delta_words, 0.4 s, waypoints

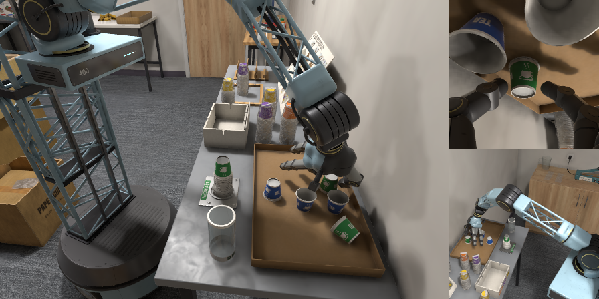R 282 495 565, 31 87 39, -77 0 63, 46, tips 0 -35 176, 30 125 157, 0 34 178, -30 124 158. Base. Camera 1387, -1 58 82, 100 2 0

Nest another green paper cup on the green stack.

R right 1 down 3 tipaway 0 close 13t500507500i500500500m500493500r500501500 B500500500
